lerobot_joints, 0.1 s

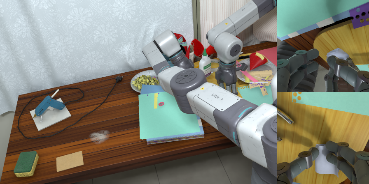R joints 105 60 -112 122 -102 73 98, 421 -217 57, 4 -2 -100, -82 57 -4, 11, tips 0 -15 146, 12 13 146, -12 13 147. L joints 88 -20 -87 22 -80 108 -38, 500 -152 99, -59 5 -81, 10 -99 -13, 13, tips 0 16 146, 12 -15 146, -12 -15 146. Torso joints 177. Camera 24 723 917, 53 -58 -62, -80 -58 -14
{"right_j1.pos": 105.2, "right_j2.pos": 60.3, "right_j3.pos": -111.7, "right_j4.pos": 121.8, "right_j5.pos": -102.0, "right_j6.pos": 73.4, "right_j7.pos": 98.1, "right_grip.pos": 8, "right_thumb_x.pos": 0.0, "right_thumb_y.pos": -14.9, "right_thumb_z.pos": 146.4, "right_index_x.pos": 11.5, "right_index_y.pos": 12.6, "right_index_z.pos": 146.5, "right_middle_x.pos": -11.5, "right_middle_y.pos": 12.8, "right_middle_z.pos": 147.1, "left_j1.pos": 87.9, "left_j2.pos": -20.2, "left_j3.pos": -87.3, "left_j4.pos": 21.5, "left_j5.pos": -79.8, "left_j6.pos": 108.5, "left_j7.pos": -37.5, "left_grip.pos": 11, "left_thumb_x.pos": 0.0, "left_thumb_y.pos": 16.0, "left_thumb_z.pos": 145.5, "left_index_x.pos": 11.5, "left_index_y.pos": -14.5, "left_index_z.pos": 146.2, "left_middle_x.pos": -11.5, "left_middle_y.pos": -14.5, "left_middle_z.pos": 146.2, "t1.pos": 177.3}

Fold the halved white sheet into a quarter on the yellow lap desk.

{"right_j1.pos": 106.9, "right_j2.pos": 59.6, "right_j3.pos": -111.4, "right_j4.pos": 124.8, "right_j5.pos": -106.4, "right_j6.pos": 75.9, "right_j7.pos": 102.6, "right_grip.pos": 8, "right_thumb_x.pos": 0.0, "right_thumb_y.pos": -14.0, "right_thumb_z.pos": 145.4, "right_index_x.pos": 11.5, "right_index_y.pos": 12.1, "right_index_z.pos": 145.8, "right_middle_x.pos": -11.5, "right_middle_y.pos": 12.9, "right_middle_z.pos": 146.5, "left_j1.pos": 87.8, "left_j2.pos": -20.3, "left_j3.pos": -87.3, "left_j4.pos": 21.4, "left_j5.pos": -79.8, "left_j6.pos": 108.4, "left_j7.pos": -37.6, "left_grip.pos": 11, "left_thumb_x.pos": 0.0, "left_thumb_y.pos": 16.5, "left_thumb_z.pos": 145.4, "left_index_x.pos": 11.5, "left_index_y.pos": -14.9, "left_index_z.pos": 146.4, "left_middle_x.pos": -11.5, "left_middle_y.pos": -14.9, "left_middle_z.pos": 146.4, "t1.pos": 177.4}
